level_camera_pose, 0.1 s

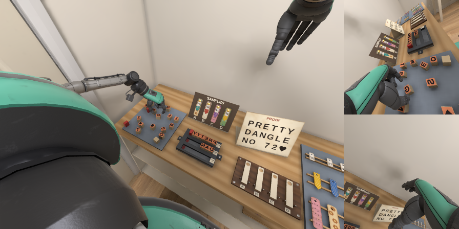R 281 165 376, 0 100 0, 60 0 80, 96, tips 15 -12 123, 21 106 124, 4 106 125, -13 107 122, -28 104 102. L -92 527 498, 0 100 0, -100 0 8, 24, tips 15 -20 124, 15 -74 125, 6 -43 74, -10 -40 66, -21 -39 59. Base. Head 37 46. Camera 1390, -2 74 67, 100 3 0
R570541344500600500560500580096t500500500i500500500m500500500r500500500l500500500 L477632374500600500400500508024t500500500i500500500m500500500r500500500l500500500 B500500500 E500500

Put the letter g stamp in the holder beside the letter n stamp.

L477632374500600500400500508022t500498500i500503500r500499500
